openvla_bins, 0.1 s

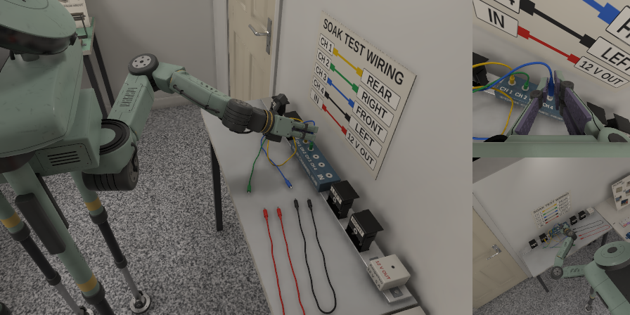R 217 -75 979, 87 15 47, 42 25 -87, 10. Base. Camera 756, -1 -75 -66

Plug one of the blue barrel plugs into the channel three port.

131 128 130 152 141 122 0 128 128 128
